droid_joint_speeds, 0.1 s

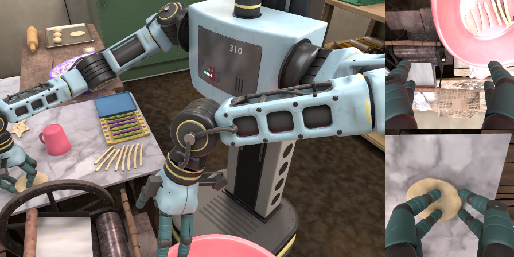R joints 57 28 -42 47 49 -90 26, 598 -337 617, 0 0 -100, 94 -34 0, 25, tips 19 -20 131, 19 21 131, -19 21 131, -19 -20 131. L joints -44 131 45 122 98 -55 -49, 470 172 801, 31 -13 -94, 38 92 0, 112, tips 19 66 131, 19 -66 131, -19 -66 131, -19 66 131. Torso joints 486. Base. Camera 633 437 1259, -54 -58 -61, -73 68 -1

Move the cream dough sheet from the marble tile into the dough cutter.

[-0.03, 0.01, 0.00, 0.03, 0.00, 0.00, 0.01, 0.77, 0.000, 0.000, 0.000, 0.000, 0.000, 0.000, 0.000, 0.000, 0.000, 0.000, -0.011, 0.006, 0.00, 0.00, 0.00, 0.00, 0.00, 0.00, 0.00, 0.00, 0.000, 0.000, 0.000, 0.000, 0.000, 0.000, 0.000, 0.000, 0.000, 0.000, 0.000, 0.000, 0.000, 0.000, 0.000, 0.00]
